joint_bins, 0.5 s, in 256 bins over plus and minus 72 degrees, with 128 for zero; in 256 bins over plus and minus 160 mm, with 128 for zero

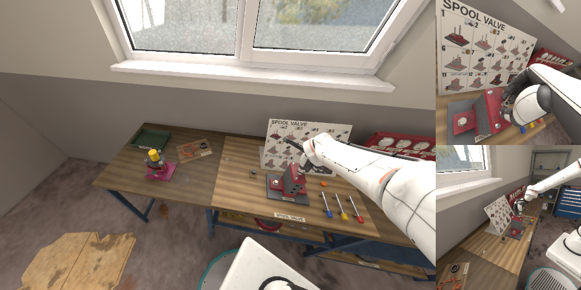R joints -17 -2 127 -52 34 58, 561 95 220, 0 -1 -100, 96 -28 0, 18, tips 22 47 177, 34 86 178, 9 86 177, -14 57 93, -30 55 84. Torso joints 591. Base. Camera 6 203 807, 56 40 -73, 58 -82 0

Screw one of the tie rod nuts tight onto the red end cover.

128 128 128 128 128 128 25 128 131 128 128 124 127 128 124 129 128 128 128 128 128 128 128 128 128 128
